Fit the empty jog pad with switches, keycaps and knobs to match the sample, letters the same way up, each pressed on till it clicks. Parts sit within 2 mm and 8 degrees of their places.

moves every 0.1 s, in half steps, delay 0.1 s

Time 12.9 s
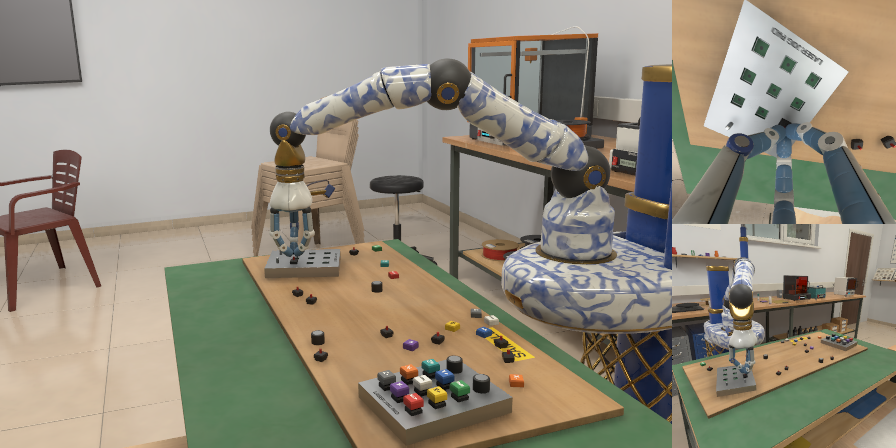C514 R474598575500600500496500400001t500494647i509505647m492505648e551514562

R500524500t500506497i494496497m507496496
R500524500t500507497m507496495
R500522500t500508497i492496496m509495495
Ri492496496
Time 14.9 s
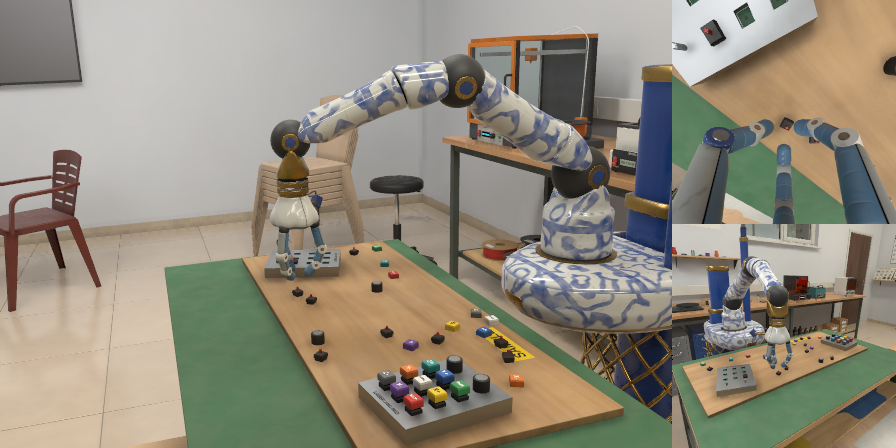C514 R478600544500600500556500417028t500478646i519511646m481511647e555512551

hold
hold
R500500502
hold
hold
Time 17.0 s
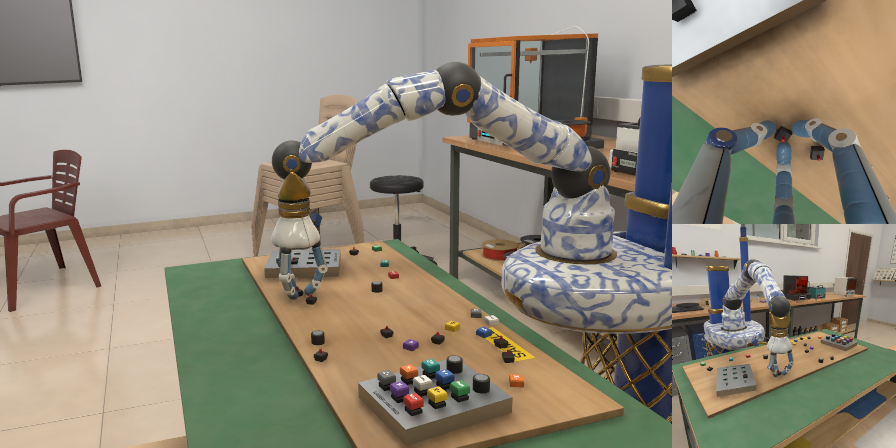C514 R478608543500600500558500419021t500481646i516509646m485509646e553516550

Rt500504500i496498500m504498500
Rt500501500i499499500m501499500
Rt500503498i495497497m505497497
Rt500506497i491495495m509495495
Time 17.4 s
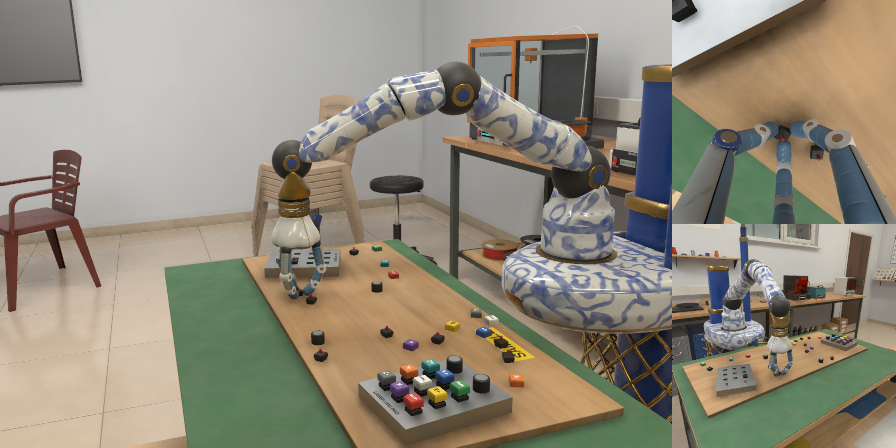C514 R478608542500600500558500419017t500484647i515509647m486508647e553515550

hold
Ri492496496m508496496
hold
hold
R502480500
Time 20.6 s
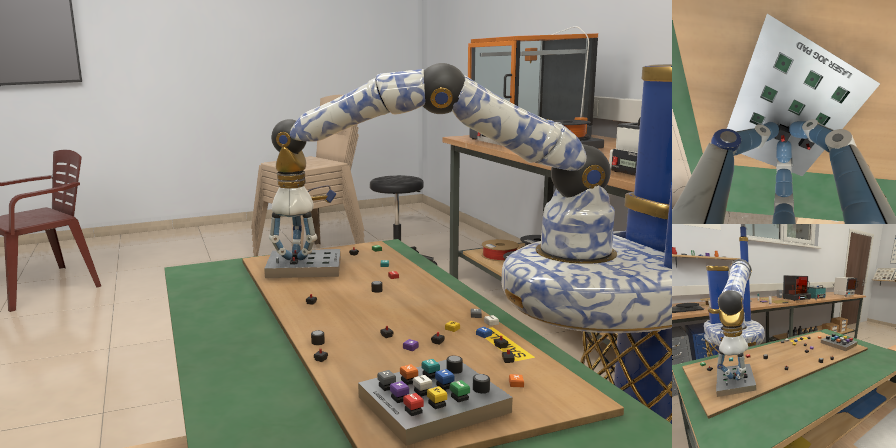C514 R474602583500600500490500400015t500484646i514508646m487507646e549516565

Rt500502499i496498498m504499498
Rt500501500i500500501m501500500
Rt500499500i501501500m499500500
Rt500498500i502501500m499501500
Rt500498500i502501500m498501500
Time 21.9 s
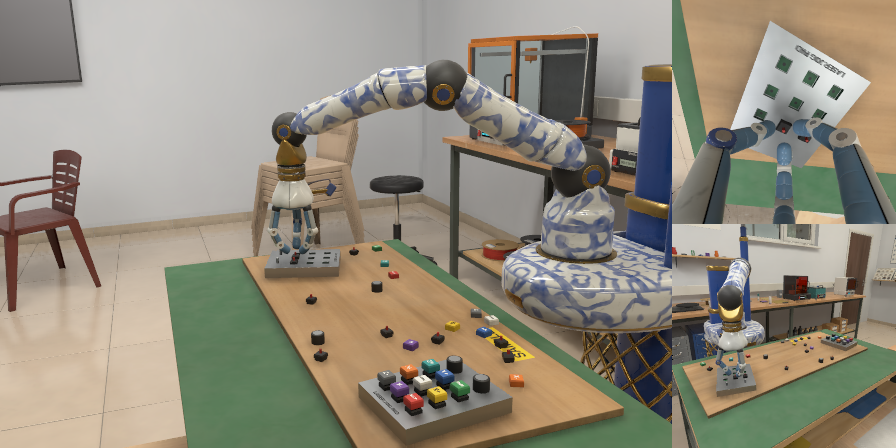C514 R474598584500600500490500400023t500481646i518510647m484510646e551514566

Rt500505500i496498500m504498500
Rt500504500i496497500m504498500
Rt500505500i496497500m504498500
Rt500505500i496497500m504498500
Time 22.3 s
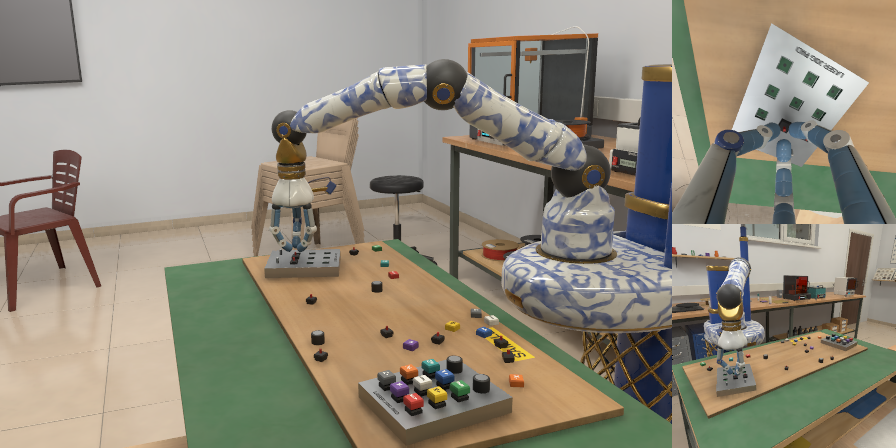C514 R474598584500600500490500400011t500487646i512507647m488507646e551514566

Rt500505500i495497500m504498500
Rt500505500i495497500m504498500
Rt500505500i495497500m504497500
R500504500t500504498i494497497m506497497
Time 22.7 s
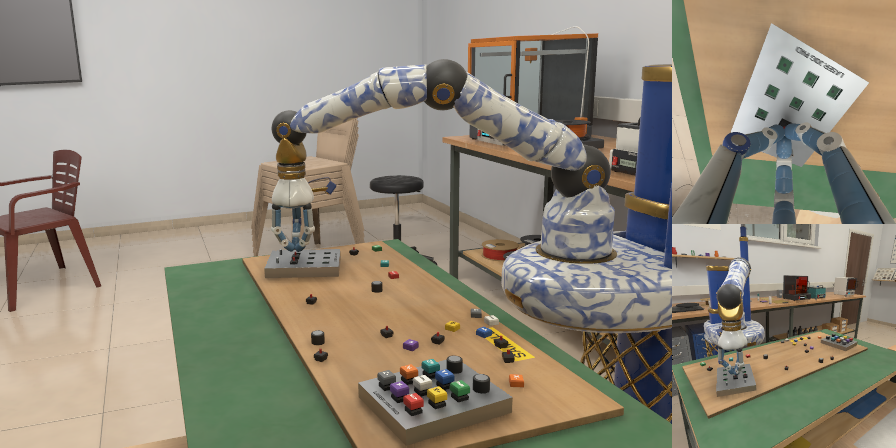C514 R474598584500600500490500400001t500492647i508504647m492505647e551514566

R500516500t500505498i493496496m506496497
R500524500t500505497
R500524500m506496497
R502522500t500506497i492496496m507496496
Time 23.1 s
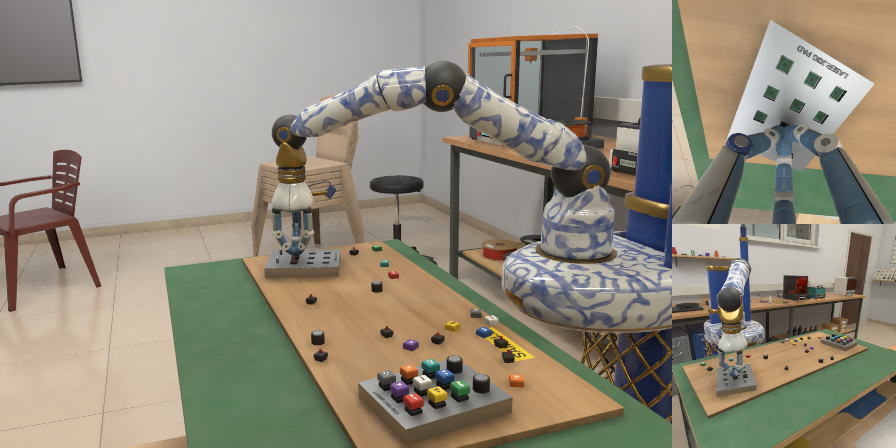C514 R474600584500600500490500400000t500494647i506503646m495503646e550515566

R500520500m508497496
Rm508496496
hold
hold
R500498498t500504498i496498498m504498498
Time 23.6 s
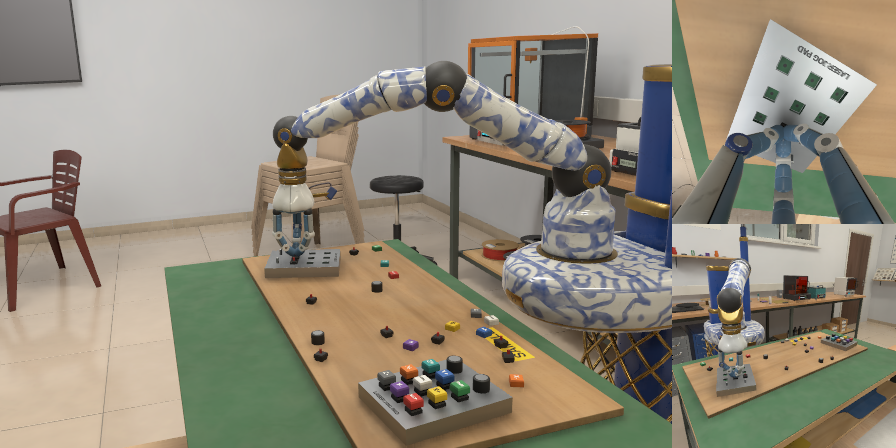C514 R474601584500600500490500400000t500493647i506503646m493503646e550515566

R502482500500502500500t500501500i499500500m501500500
R515476509500510500500t500498500i501500500m499501500
R533476520500518500500t500494500i505502500m495503500
R551486535498528500500t500490500i509505500m491505500
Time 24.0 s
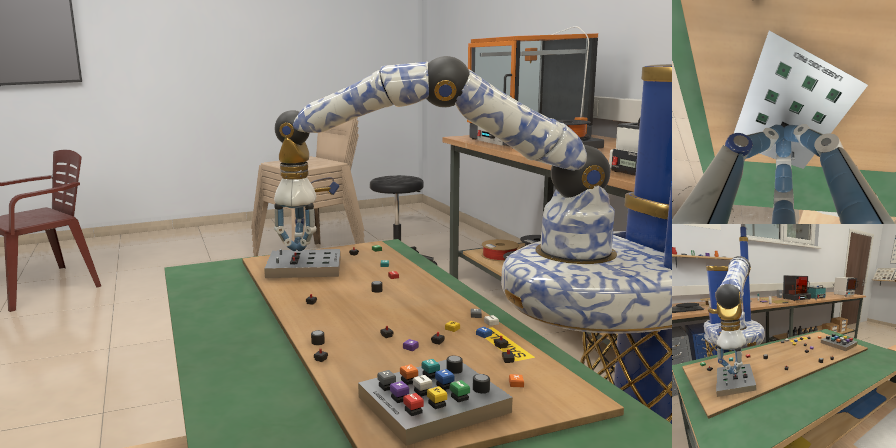C514 R476597585500600500485500401000t500492647i506504647m493503647e552513566

R567494548500538500500t500487500i512507500m488507500e535456498
R584498557500548500500e541454497
R591500560500552500500
R586506557500548498500
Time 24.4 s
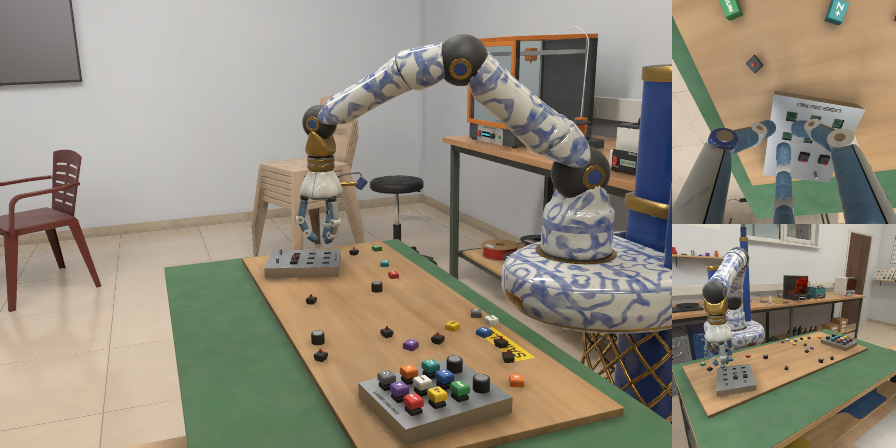C514 R491596595499600500457499410024t500479647i517510647m482510646e560503566

R571514546500540498500
R551520533500528498500
R533520524500518498500
R516512513500510498500
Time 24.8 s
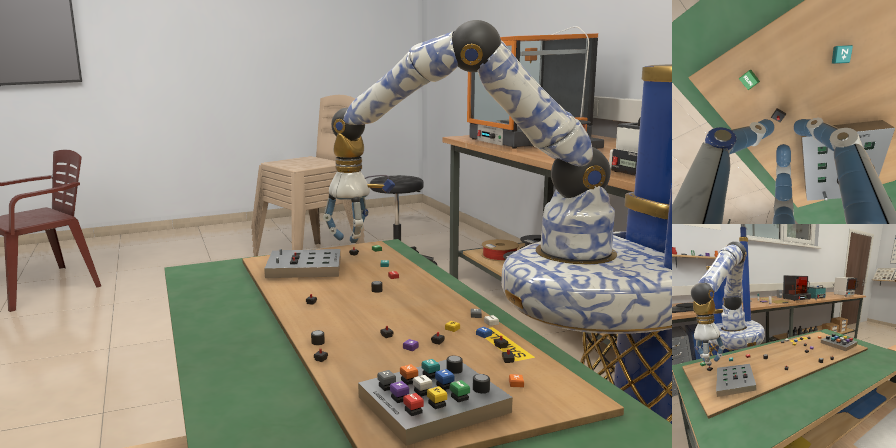C514 R505600605499600500435499424028t500478647i519511647m481511646e566497568

hold
hold
hold
hold
R500512498
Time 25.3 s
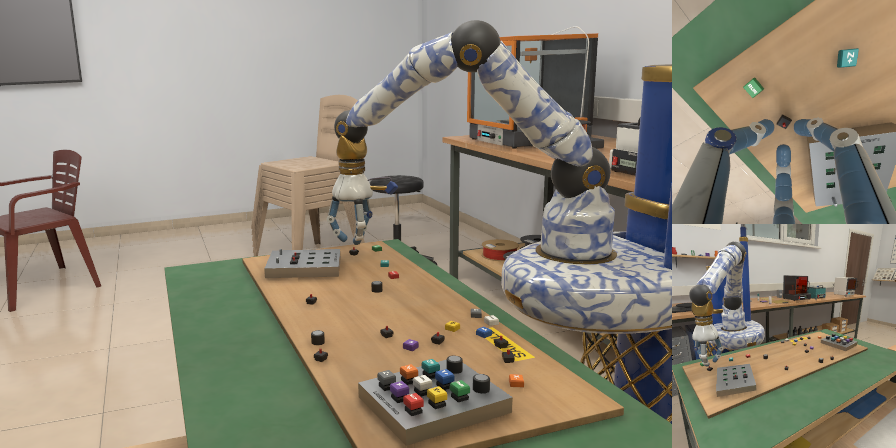C514 R506601606500600500433500426028t500478647i519511647m481511647e566497568

R500524498
R500530500
R500530500
R500522500
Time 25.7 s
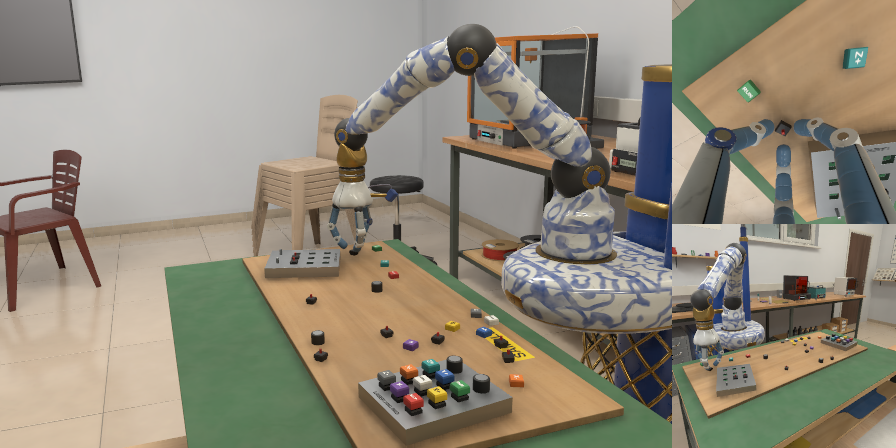C514 R506606605500600500433500426028t500478647i519511647m481511647e564499568

R500514500
hold
hold
Rt500504500i498499500m502499500
Rt500506500i496497500m504498500
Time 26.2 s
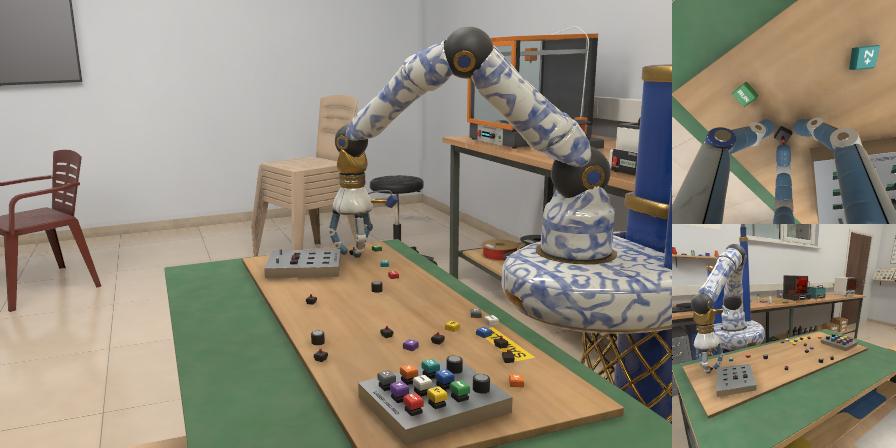C514 R506608605500600500433500426027t500479647i519511647m481511647e563500568

hold
Rt500506500i495497500m504498500
Rt500506500i495498500m505498500
Rt500506500i495498500
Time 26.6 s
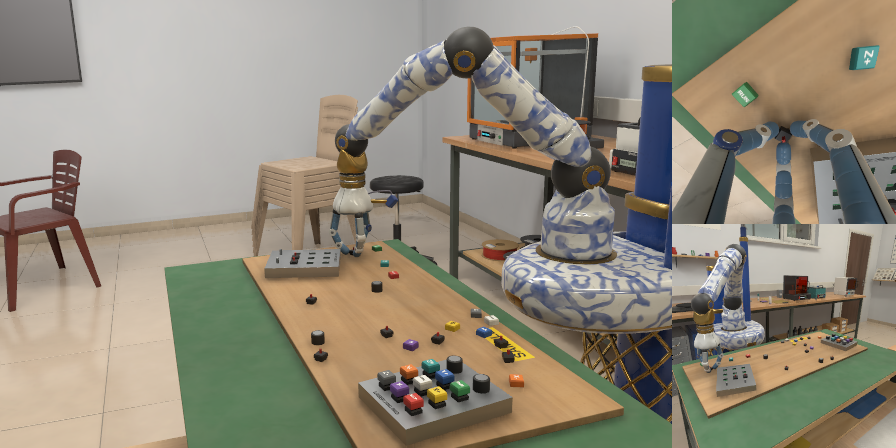C514 R506608605500600500433500426017t500485647i515508647m484509647e563500568

Rt500503498i496498498m503498498
Rt500505496i492495495m507495495
Rt500506495i491495494m509494494
Rt500506497m509495496
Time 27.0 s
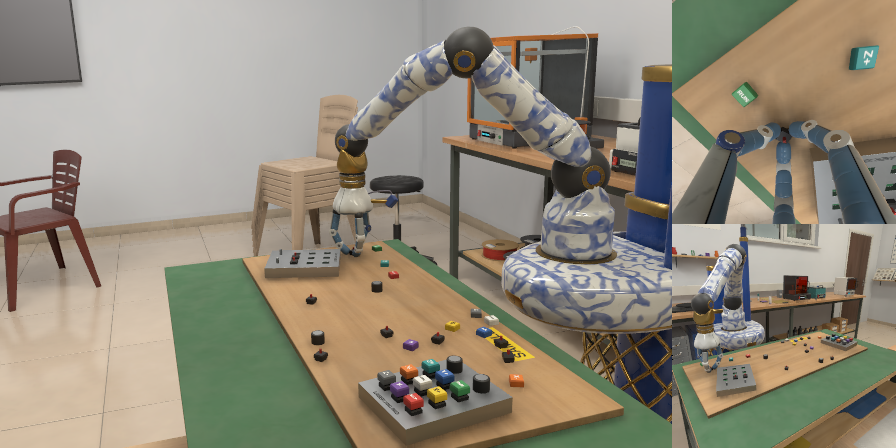C514 R506608605500600500433500426014t500487646i513507647m485508646e563500568

Ri492496496m508497496
hold
hold
R500480500
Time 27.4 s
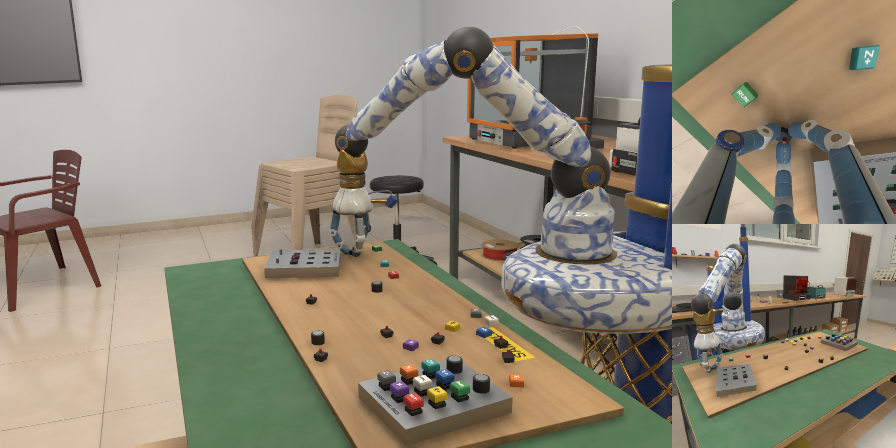C514 R506608605500600500433500426014t500487646i513507646m485508646e563500568

R498462500500498500500
R487450494500490500500
R470448487500482500500e503496492
R449466479500470500500e485512493
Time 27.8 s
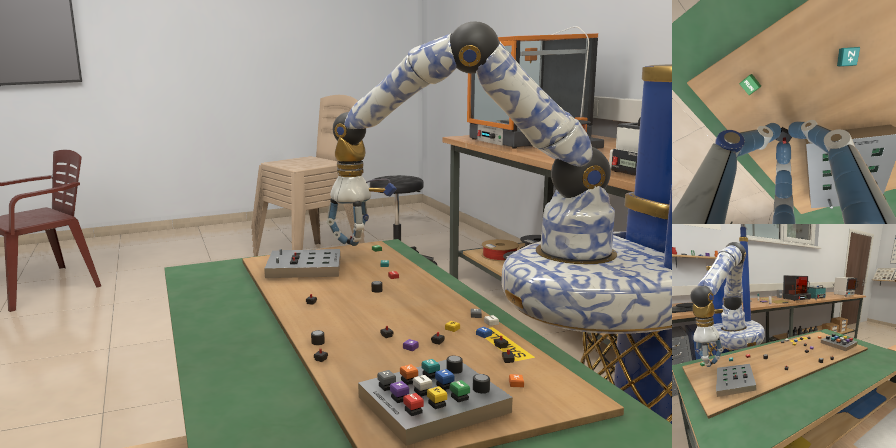C514 R504600604500600500436500423014t500487646i513507646m486508646e565498568

R432486472500458500500
R416498468500448500500
R411500463500442500500
R416500466500446500500
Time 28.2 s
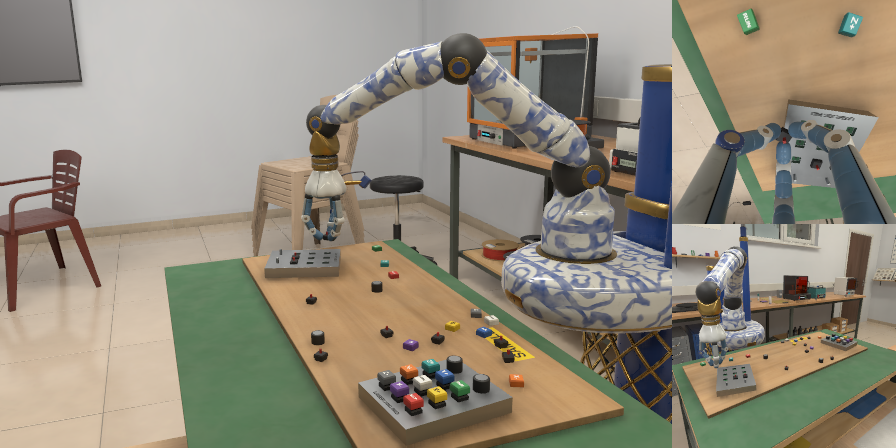C514 R489597598500600500465500406014t500487646i513507646m486508646e560503568

R430500472500456502500
R451504480500468502500
R468506487500480502500
R483506493500490502500
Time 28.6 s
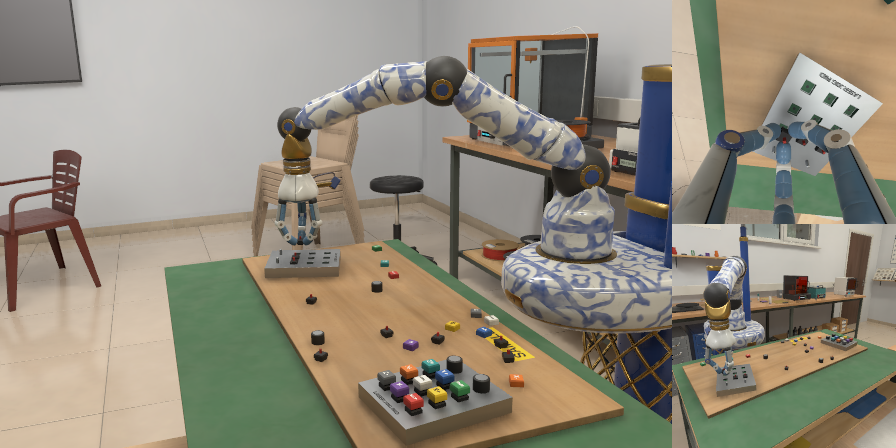C514 R476597592501600500494500400014t500487646i513507646m486508646e551513570

hold
R500502500
hold
hold
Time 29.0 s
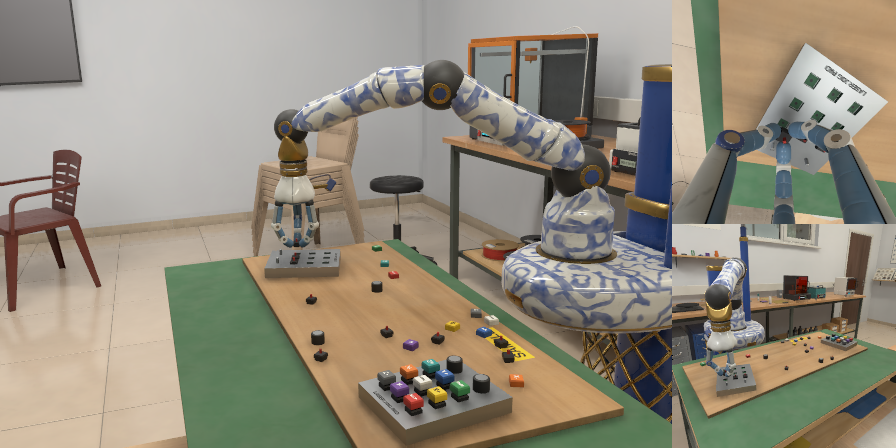C514 R475598592500600500496500400014t500487646i513507646m486508646e550515570

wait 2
R500510502
R499520504500502500500
R499520504
R502514502i491497496
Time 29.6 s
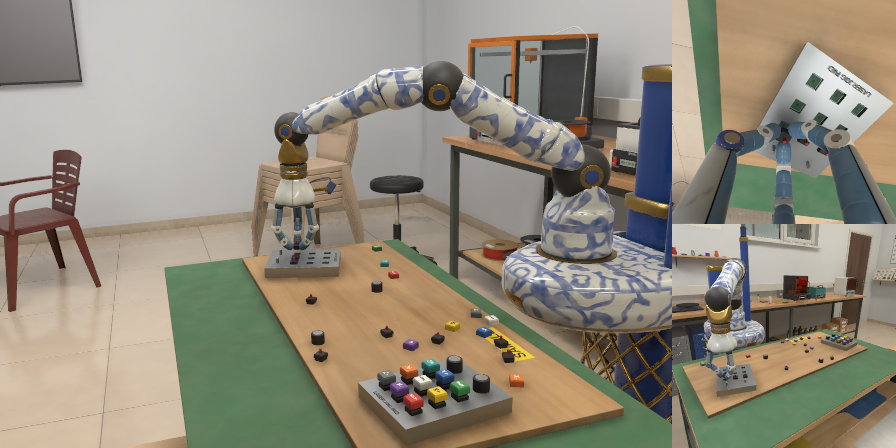C514 R474600592500600500496500400014t500487646i513507646m486508646e550515571

R502508500
R500504500
hold
hold
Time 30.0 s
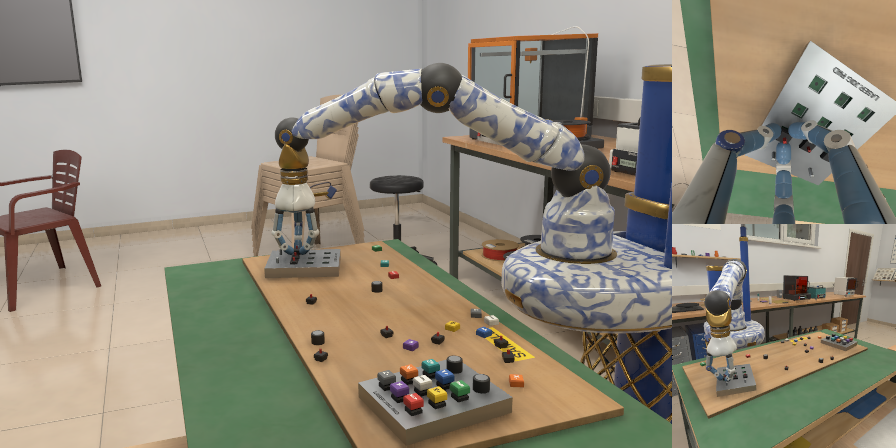C514 R475602592500600500495500400014t500487646i513508646m485508646e549516571

hold
Rt500503499i496498498m504498498
Rt500499500i499500500m501500500
Ri501501500m499500500
R500502500t500498500i502501500m499501500
Rt500498500i502501500m498501500
Rt500497500i503502500m498502500
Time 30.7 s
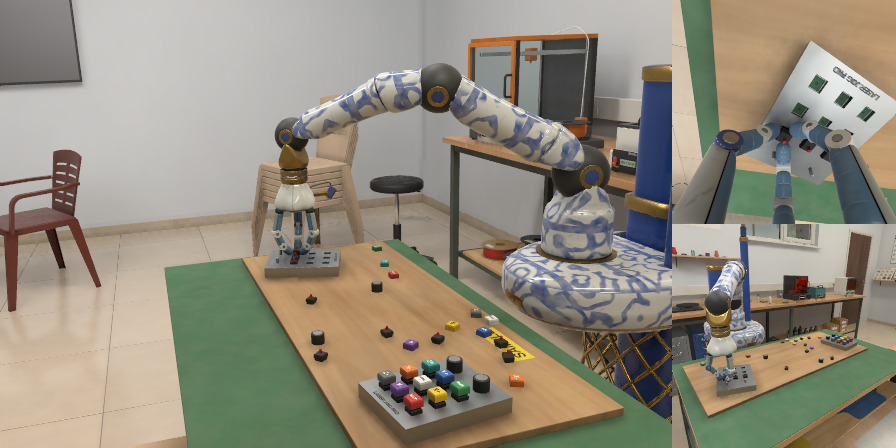C514 R474602593500600500495500400016t500486646i514508646m484508646e549516571

Rt500496500i503502500m497502500
Ri504502500
hold
Rt500498501m498501500
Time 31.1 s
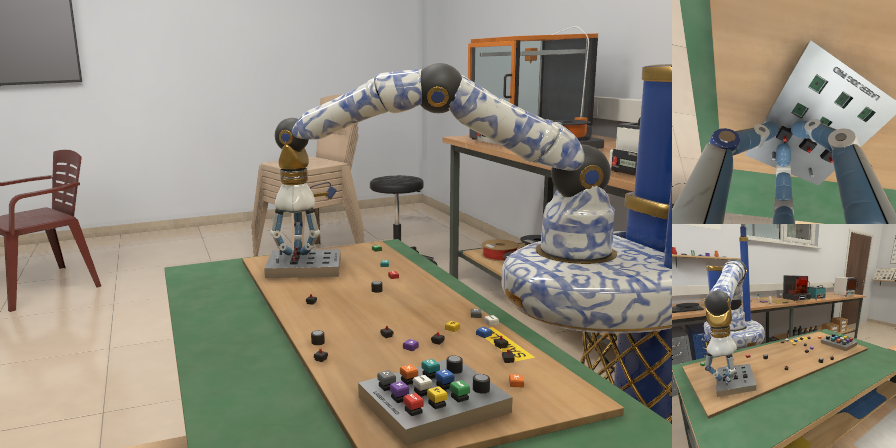C514 R474603592500600500495500400022t500483646i517510646m482510646e549516571

R500490500i502501501m498501500
R498472498
R498468498t500504500i498499501m503499501
R500482498t500505500i496498501m503499501
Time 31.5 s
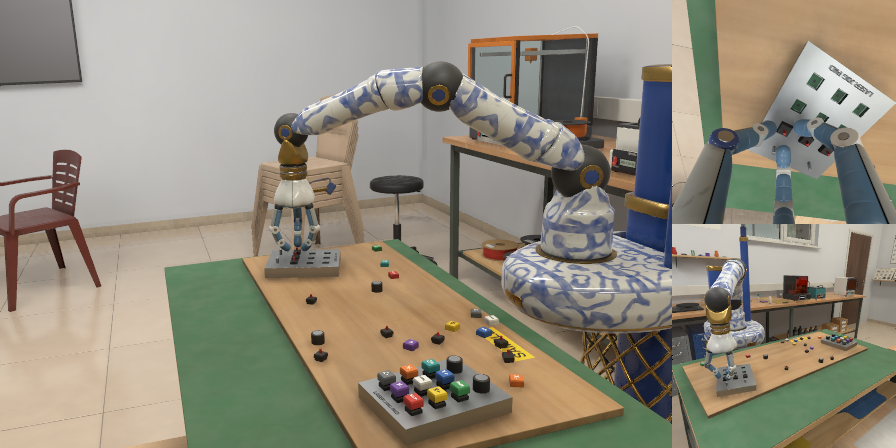C514 R474599592500600500495500400026t500481647i519511646m480511646e550515571

R500496500t500505500i496498500
Rt500505500i495497500m505498500
Rt500505500i495497500m505497500
Rt500505500i495497500m505497500
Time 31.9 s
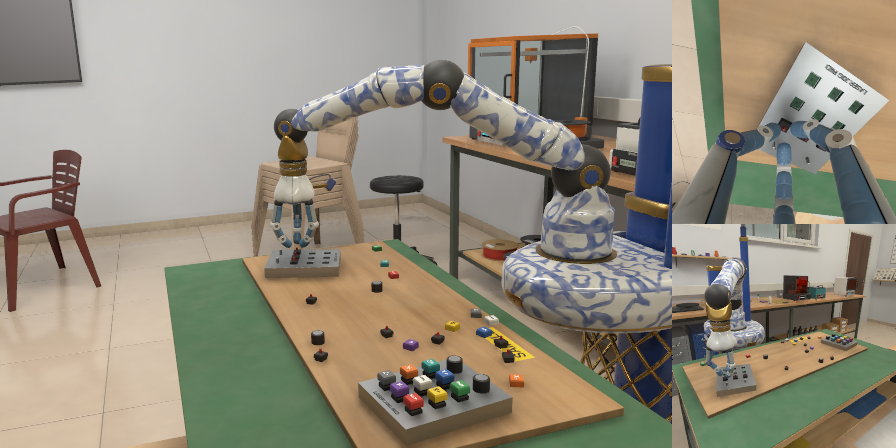C514 R474598592500600500495500400016t500488647i514508647m484509647e550515571

Rt500505500i495497500m505497500
Rt500505500i495497500m505497500
Rt500504500i495497500m505497500
Rt500503500i495497500m505497500
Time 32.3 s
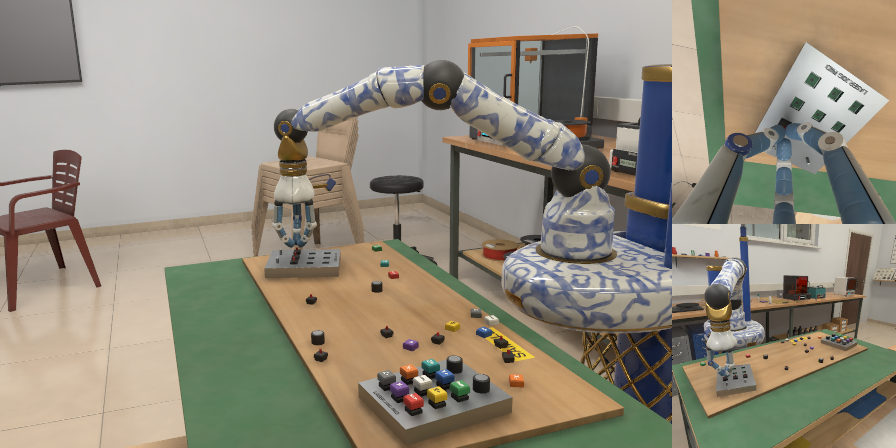C514 R474598592500600500495500400003t500494647i509505647m490506647e550515571

R500506500i495497499m505497499
R500516500t500503499i496497498m503498499
R500522500t500506497i493495496m506496497
R500524500e493510493
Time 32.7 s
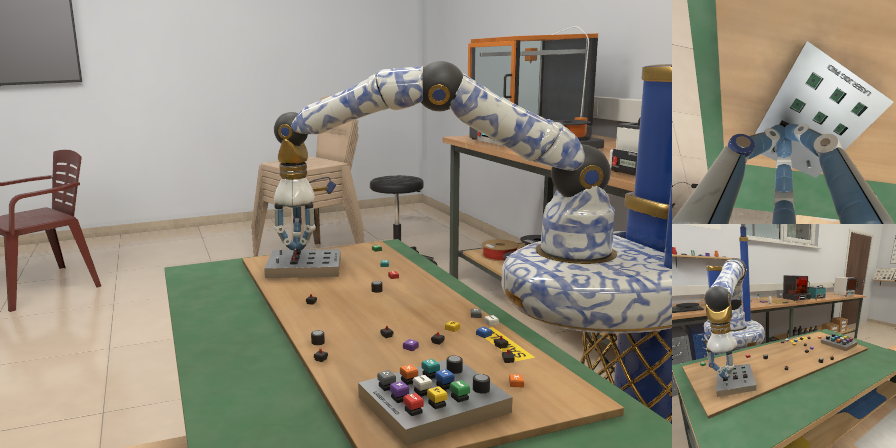C514 R474600592500600500495500400000t500495647i506504648m492504647e550515571

R500522500t500507496i491495494m508496495
Rt500507497i491495495
hold
Rm507497496
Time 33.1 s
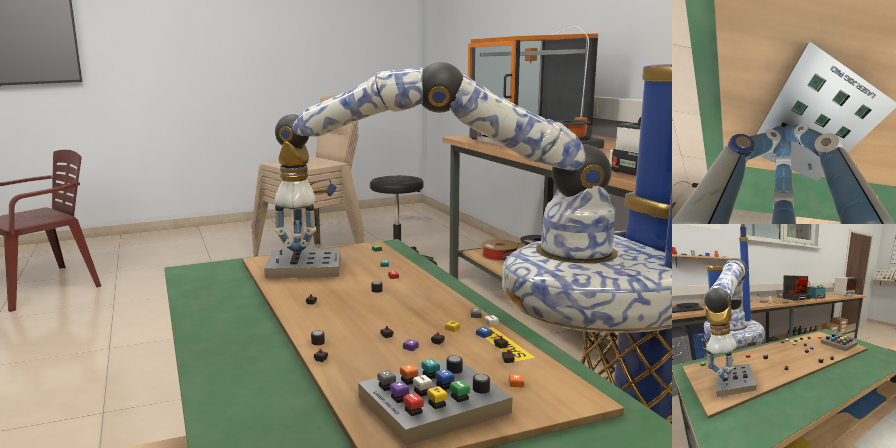C514 R474601593499600500495500400000t500496647i506504647m494503646e549516570

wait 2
R498500498t500504498i495497498m503498498
R499480494t500501500i499500500m500500501
R503464480500504500500t500499500i501501500m499501500
R506458463500506500500t500495500i504502500m496502500
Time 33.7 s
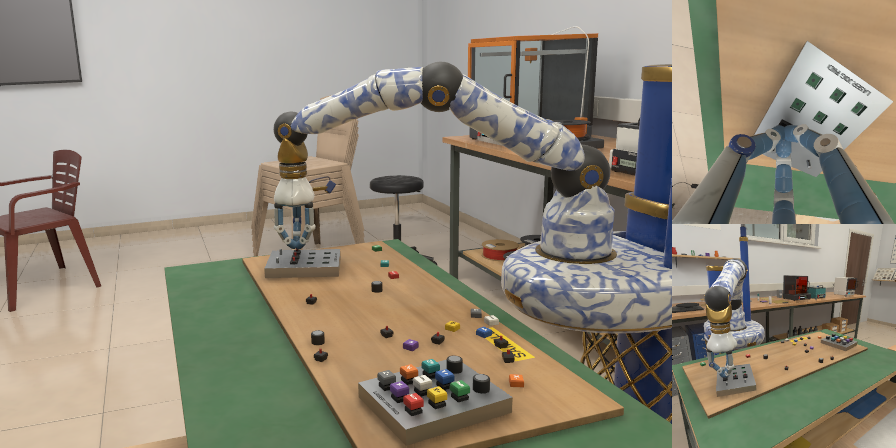C514 R474598592500600500495500400000t500495648i506504647m493503646e550515570

R510474443500510500500t500490499i508504500m492505500
R511492425500514500500t500486499i512506499m488507500
R514498405500516500500t500487500
R516498393498518500500t500492500i507504500
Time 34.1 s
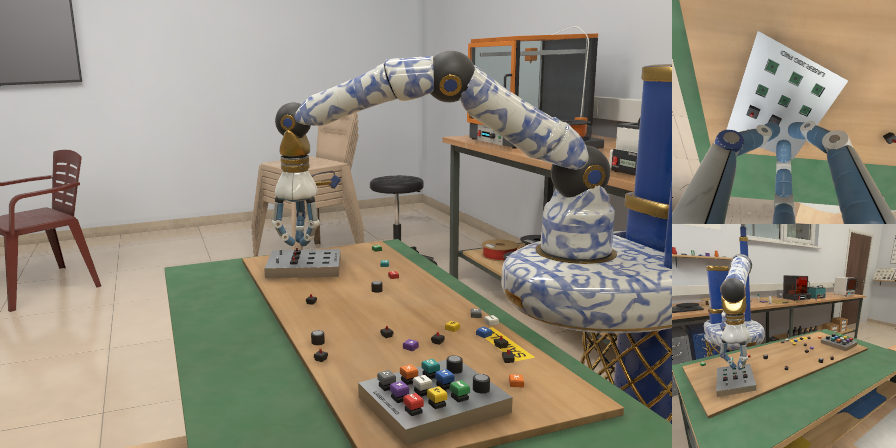C514 R477594578500600500487500401018t500483647i514508646m485508646e553510564

R519500388498520500500m498502500
R519500388498520500500e520494440
R517502387500518500500
R516508391500518498500
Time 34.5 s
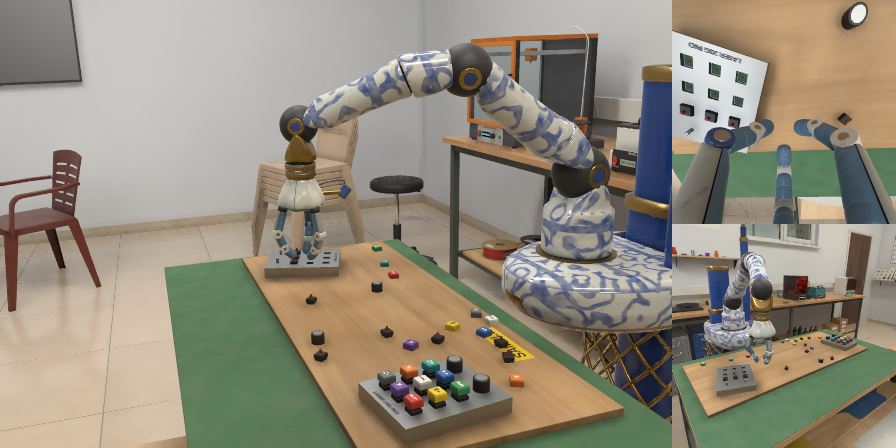C514 R481594554499600500472500404028t500478647i519511647m481511646e558507552

R514520403498516498500
R511530421498514500500
R510530443500510500500
R506522463500506500500
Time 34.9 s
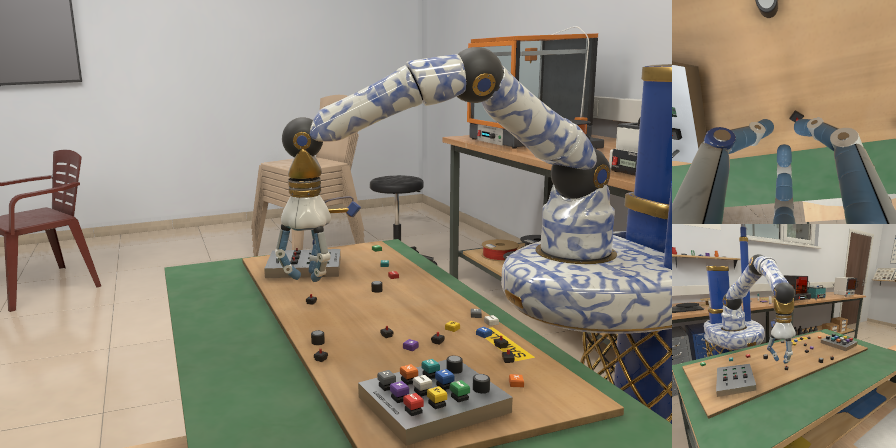C514 R484598535500600500462500408028t500478647i519511647m481511646e561509542

R503512482
R501504494
R500500500
hold
hold
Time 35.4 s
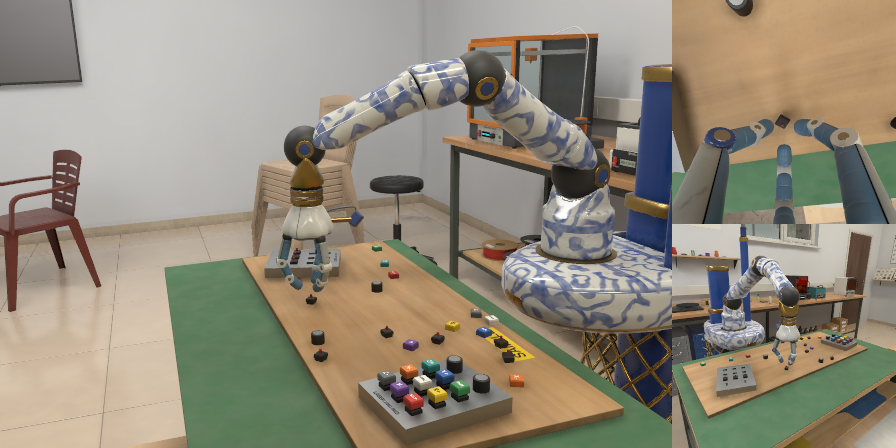C514 R485601532500600500460500408028t500478647i519511647m481511646e561511539

R502512502
R502524502
R500530500500502500500
R500528500
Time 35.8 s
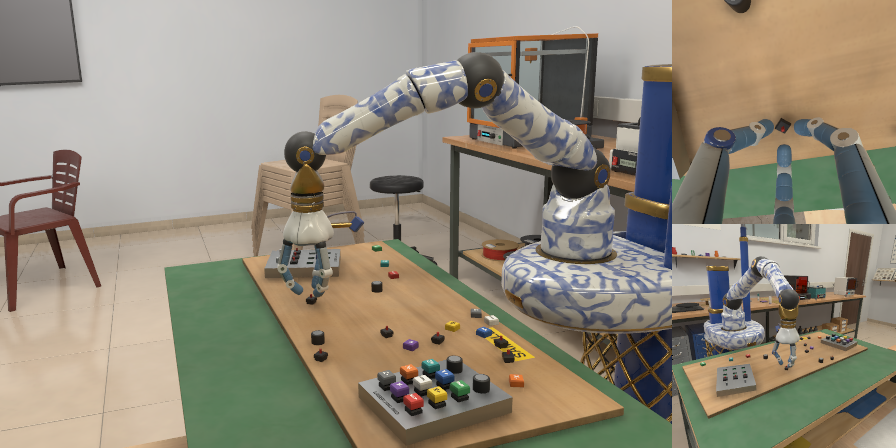C514 R485604532500600500460500408028t500478647i519511647m481511646e560512539

R500522500
R500514500
R500506500
hold
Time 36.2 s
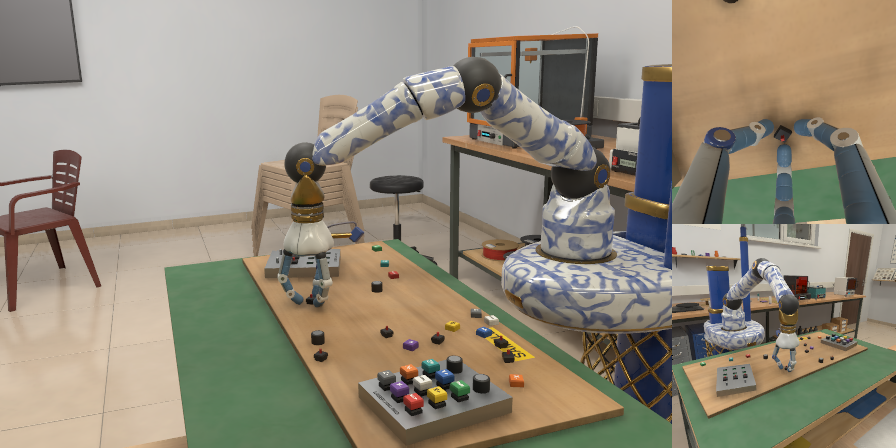C514 R485608532500600500459500409028t500478647i519511647m481511646e559513538

Rt500504500i498499500m502499500
Rt500506500i496497500m504498500
hold
Rt500506500i495497500m504497500
Rt500506500i495498500m504497500
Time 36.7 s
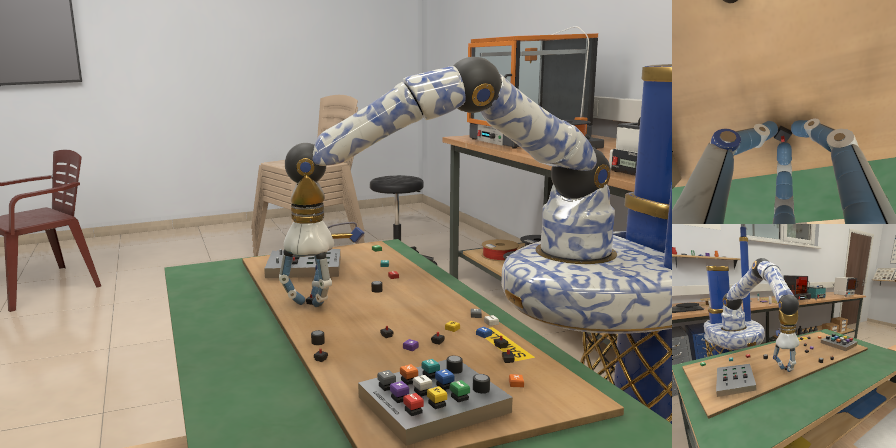C514 R485608532500600500459500409019t500483647i516509647m484510646e559513538

Rt500506500i495498500
Rt500503498i496498498m503498498
Rt500505496i492495495m508496495
Rt500506495i491495494m509495494
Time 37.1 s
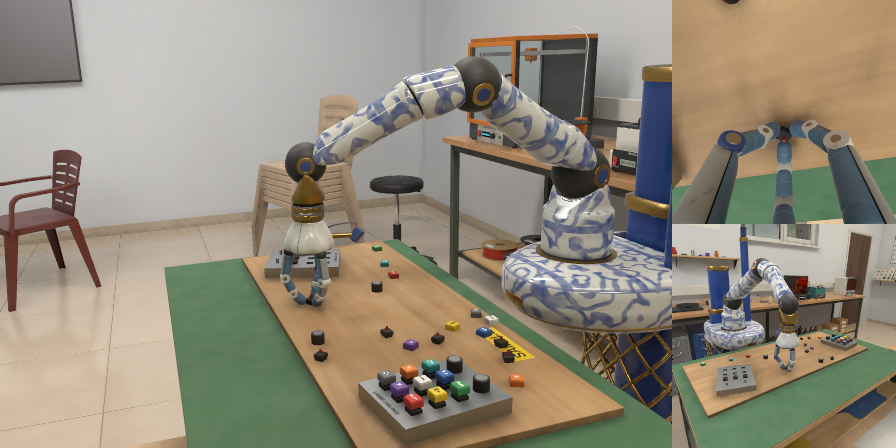C514 R485608532500600500459500409016t500486647i514508647m485509647e559513538

Rt500506497m509495496
Ri492496496m508496497
hold
Rm508496496
